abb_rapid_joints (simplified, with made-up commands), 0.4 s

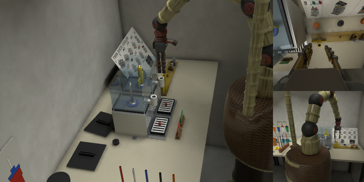R joints -13 24 32 82 0 41 -25, 623 141 173, -1 0 -100, 62 -78 0, 50. Torso joints 341. Base. Camera -666 1104 1164, 70 -42 -58, -57 -82 -10
MoveAbsJ [-13.3,24.1,32.2,82.4,0.0,41.4,-25.1], v10, fine, tool0;
g_MoveTo 50.0;
Set_torso [341.0];
Set_base [0.0,0.0,0.0];

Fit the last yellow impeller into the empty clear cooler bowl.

MoveAbsJ [-12.8,25.3,33.3,82.4,-0.1,38.7,-25.5], v60, fine, tool0;
Set_base [0.1,0.1,0.0];
